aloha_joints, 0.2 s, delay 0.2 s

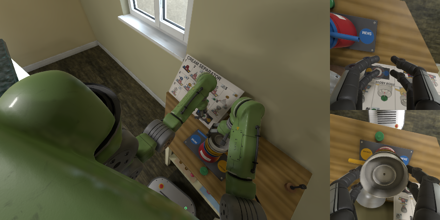R joints -25 -16 75 59 110 159 45, 446 -25 980, 0 0 -100, -1 100 0, 93, tips 19 -56 147, 18 53 147, -18 52 147, -18 -55 147. L joints -5 -3 62 49 52 -138 -37, 536 161 931, 0 1 -100, 7 100 1, 24, tips 19 20 146, 18 -20 147, -18 -20 146, -18 20 147. Torso joints 760. Base. Camera 90 44 1594, 44 34 -83, 61 -79 0
[-0.087, -0.050, 1.081, 0.860, 0.912, -2.415, -0.638, 0.19, 0.019, 0.020, 0.146, 0.018, -0.020, 0.147, -0.018, -0.020, 0.146, -0.018, 0.020, 0.147, -0.443, -0.287, 1.301, 1.029, 1.914, 2.782, 0.782, 0.73, 0.019, -0.056, 0.147, 0.018, 0.053, 0.147, -0.018, 0.052, 0.147, -0.018, -0.055, 0.147, 0.760, 0.000, 0.000, 0.000]

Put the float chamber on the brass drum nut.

[-0.087, -0.051, 1.081, 0.861, 0.912, -2.415, -0.639, 0.19, 0.019, 0.020, 0.147, 0.018, -0.020, 0.147, -0.018, -0.020, 0.147, -0.018, 0.021, 0.147, -0.442, -0.285, 1.291, 1.037, 1.922, 2.779, 0.785, 0.61, 0.019, -0.040, 0.147, 0.018, 0.028, 0.146, -0.018, 0.027, 0.146, -0.018, -0.028, 0.146, 0.760, 0.000, 0.000, 0.000]
